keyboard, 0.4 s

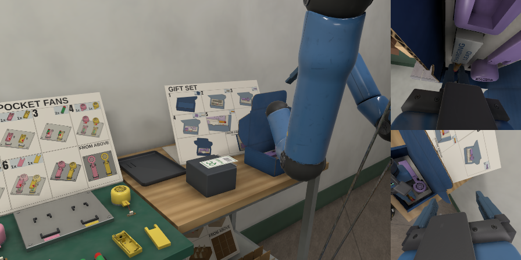R 386 215 1184, -50 77 40, -23 -56 80, 94. L 388 425 1080, 51 77 39, -60 0 80, 13. Base. Camera 468, 1 31 95, 100 -2 0

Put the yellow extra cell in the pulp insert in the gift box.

L> z15
